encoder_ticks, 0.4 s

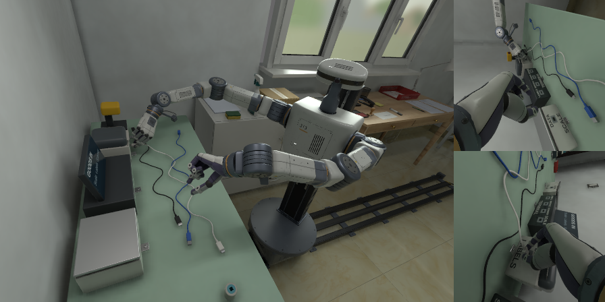R joints 110 65 -114 64 127 -42 -94, 694 -532 53, 59 -34 -73, 46 89 -4, 3, tips 15 34 124, 16 59 126, 6 45 63, -10 43 56, -22 42 51. L joints 98 -2 -64 29 108 -67 -102, 749 -90 169, 64 -30 -71, 42 91 -1, 17, tips 15 -25 124, 15 -69 125, 6 -44 74, -10 -40 66, -22 -39 59. Torso joints 524. Base. Camera 1059 264 638, -64 -51 -58, -68 73 11
3300,2793,757,2779,3489,1575,979,3,15,34,124,16,59,126,6,45,63,-10,43,56,-22,42,51,3159,2025,1321,2383,3275,1291,885,17,15,-25,124,15,-69,125,6,-44,74,-10,-40,66,-22,-39,59,524,0,0,2048

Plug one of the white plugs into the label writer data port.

3317,2807,742,2812,3473,1584,1001,0,15,43,122,18,49,123,6,45,62,-10,44,55,-22,42,51,3158,2024,1321,2382,3275,1292,884,17,15,-25,124,15,-69,125,6,-44,74,-10,-41,66,-21,-39,60,525,0,0,2048
